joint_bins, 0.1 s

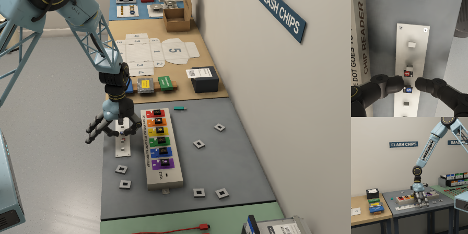R joints 3 34 27 123 -31 29 -113, 562 179 34, 0 0 -100, -94 34 0, 17, tips 0 -21 158, 30 124 157, 0 19 160, -30 124 157. Torso joints 512. Camera 258 -768 899, 39 68 -62, 87 -49 1

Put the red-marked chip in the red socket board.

127 129 127 128 127 127 129 28 128 128 128 128 128 128 128 128 128 128 128 128 128
